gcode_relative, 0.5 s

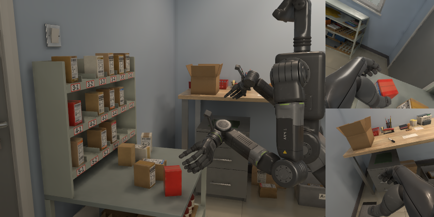R 447 -423 962, 77 0 -64, 0 -100 0, 75, tips 15 2 125, 21 92 125, 4 92 125, -13 92 121, -28 94 108. L 345 376 831, 70 54 -47, 61 -79 0, 70, tips 15 -4 125, 21 -89 126, 4 -89 125, -12 -90 122, -27 -90 109. Base. Camera -130 1323 1237, 50 -84 -19, -86 -51 -1

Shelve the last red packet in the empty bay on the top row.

T1 G91 G1 X0.0 Y0.0 Z0.0 A0.0 B0.0 C0.0 S75.8
T2 G91 G1 X25.0 Y20.3 Z-54.2 A0.0 B0.0 C0.0 S69.8
